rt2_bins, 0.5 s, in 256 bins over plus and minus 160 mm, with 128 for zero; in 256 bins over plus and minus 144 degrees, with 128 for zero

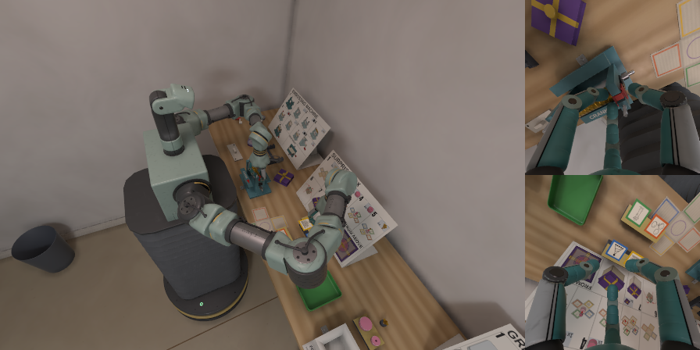R 463 -339 221, 0 0 -100, 0 100 0, 44, tips 0 -30 146, 26 15 147, -26 15 147. L 366 44 128, 1 0 -100, -3 -100 0, 27, tips 0 34 146, 13 -8 147, -13 -8 147. Base. Camera 40 -667 1008, 29 60 -75, 92 -39 4

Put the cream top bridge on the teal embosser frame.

0 128 128 128 128 128 128 176 128 128 128 128 128 128 128 128 128 126 146 175 128 128 133 205 128 128 128 128 128 128 128 128 128 128 128 128
